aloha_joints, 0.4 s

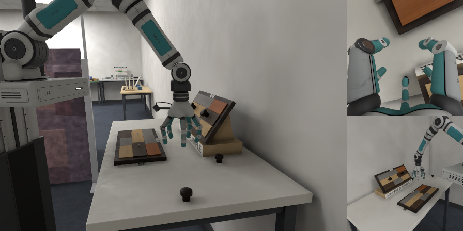R joints -13 45 100 0 35 -21, 588 124 89, 0 0 -100, 83 56 0, 105, tips 0 -66 147, 57 -19 147, 34 47 147, -34 47 147, -57 -19 147. Torso joints 812. Base. Camera 723 -730 364, -18 96 -21, 98 18 -2
[-0.227, 0.786, 1.745, 0.007, 0.612, -0.373, 0.66, 0.000, -0.066, 0.147, 0.057, -0.019, 0.147, 0.034, 0.047, 0.147, -0.034, 0.047, 0.147, -0.057, -0.019, 0.147, 0.812, 0.000, 0.000, 0.000]

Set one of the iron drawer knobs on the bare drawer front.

[-0.158, 0.979, 1.357, -0.005, 0.801, -0.549, 0.46, 0.000, -0.051, 0.147, 0.039, -0.013, 0.147, 0.023, 0.031, 0.147, -0.023, 0.031, 0.147, -0.040, -0.013, 0.147, 0.812, 0.000, 0.000, 0.000]
